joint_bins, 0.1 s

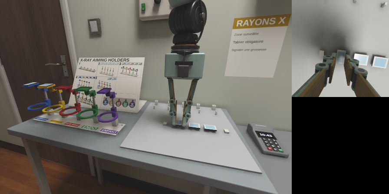R joints 33 46 115 1 19 -36, 614 -377 44, 0 1 -100, 5 -100 -1, 23. Torso joints 169. Camera 136 -400 284, 90 30 -31, 31 -95 -1

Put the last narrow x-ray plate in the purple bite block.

126 123 132 128 129 130 0 128
